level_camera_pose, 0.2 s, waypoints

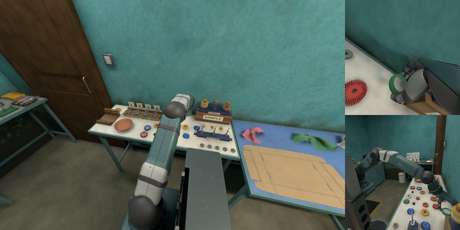R 141 636 808, 1 100 2, 33 -2 94, 51, tips 15 13 124, 21 79 126, 4 79 125. Base. Head -79 39. Camera 1497, 0 63 77, 100 0 0
R535659452501600502533498594051t500500500i500500500m500500500 B500500500 E500500

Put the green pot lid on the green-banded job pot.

R530652452500600501532499595037t501515498i500488499m500496499
